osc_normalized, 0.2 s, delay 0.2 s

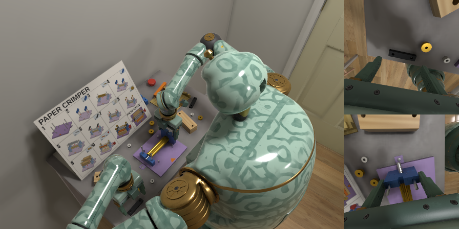R 376 -57 68, 0 0 -100, -100 1 0, 74. L 287 255 56, -20 1 -98, -1 -100 0, 87. Base. Camera -37 448 996, 39 -50 -78, -78 -62 1

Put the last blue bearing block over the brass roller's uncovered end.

[0.003, 0.001, 0.047, 0.000, 0.000, 0.000, -0.49, 0.000, 0.000, 0.000, 0.000, 0.000, 0.000, -0.58, 0.000, 0.000, 0.000]
